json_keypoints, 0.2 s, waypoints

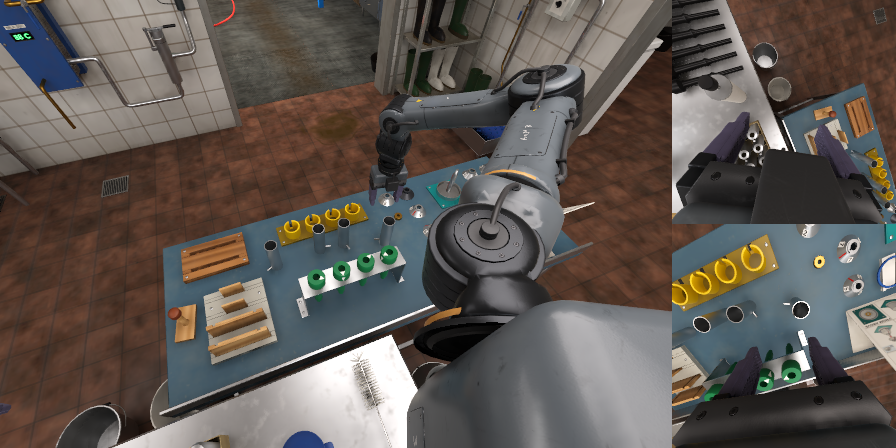R 97 -694 294, 0 0 -100, -96 -29 0, 66. L 667 -1 474, 40 -14 -91, -7 -99 12, 94. Base. Head -83 54. Camera 169 -73 984, 7 -59 -80, -99 -12 0
{"right": {"points": [97.4, -694.7, 414.5, 138.1, -681.8, 294.4, 55.9, -707.0, 294.6]}, "left": {"points": [619.1, 16.3, 582.4, 662.9, -57.3, 480.9, 671.4, 55.5, 466.7]}, "base": [0.0, 0.0, 0.000], "head": [-1.447, 0.935]}

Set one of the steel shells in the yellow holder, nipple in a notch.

{"right": {"points": [58.5, -727.8, 361.9, 92.7, -702.3, 241.8, 23.4, -753.1, 242.1]}, "left": {"points": [620.8, 16.1, 583.2, 663.2, -57.1, 480.8, 671.3, 55.7, 466.9]}}
